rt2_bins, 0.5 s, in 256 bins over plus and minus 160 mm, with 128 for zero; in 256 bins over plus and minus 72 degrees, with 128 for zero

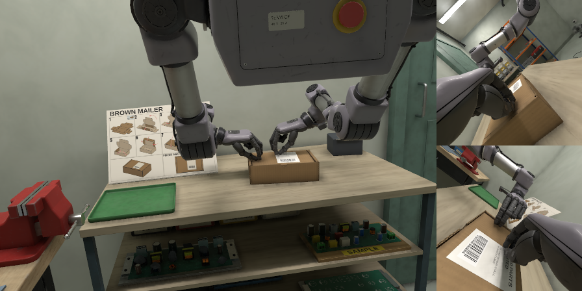R 568 -64 934, 9 34 -94, 7 94 34, 0, tips 14 44 122, 21 56 125, 5 56 125, -11 40 66, -27 38 60. L 528 26 931, 9 -54 -84, 13 84 -52, 0, tips 16 -45 122, 21 -57 126, 5 -56 125, -11 -40 67, -27 -38 60. Base. Camera -563 137 1268, 97 2 -25, 0 -100 -8

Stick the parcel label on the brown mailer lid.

0 83 118 127 128 128 128 226 130 123 129 128 128 128 128 128 128 128 128 128 128 128 128 128 128 128 128 128 128 207 127 134 129 128 128 128 128 128 128 128 128 128 128 128 128 128 128 128
